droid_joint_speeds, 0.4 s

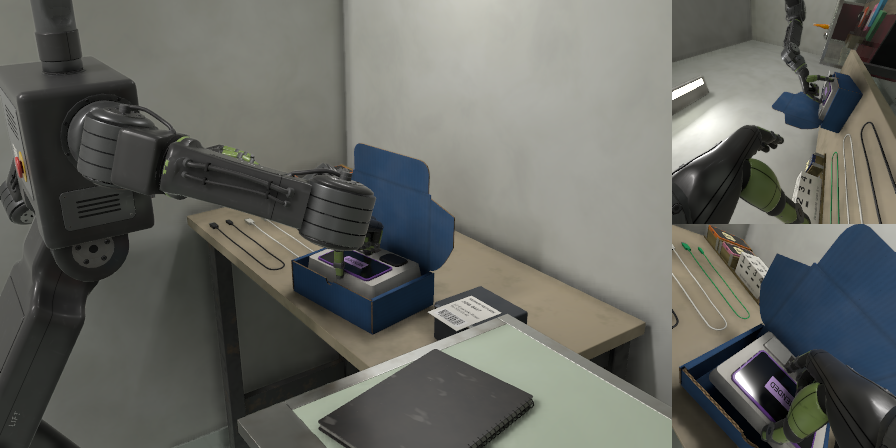R joints 72 46 -95 113 38 -54 59, 478 -116 887, 2 1 -100, 92 40 2, 54, tips 15 1 125, 15 96 126, 7 45 63, -10 43 56, -22 42 50. L joints -22 33 20 118 107 -48 -102, 407 267 948, 76 -27 -59, -17 80 -58, 96, tips 15 12 123, 21 -106 124, 4 -106 125, -13 -107 122, -28 -104 102. Torso joints 460. Base. Camera -165 -1206 1495, 45 81 -38, 87 -50 -3

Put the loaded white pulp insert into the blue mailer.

[-0.06, -0.01, -0.01, -0.03, -0.06, 0.03, 0.02, 0.59, 0.000, 0.000, 0.000, 0.000, 0.000, 0.000, 0.000, 0.000, 0.000, 0.000, 0.000, 0.000, 0.000, 0.000, 0.000, 0.00, 0.00, 0.00, 0.00, 0.00, 0.00, 0.00, 0.00, 0.000, 0.000, 0.000, 0.000, 0.000, 0.000, 0.000, 0.000, 0.000, 0.000, 0.000, 0.000, 0.000, 0.000, 0.000, 0.000, 0.000, 0.000, 0.000]
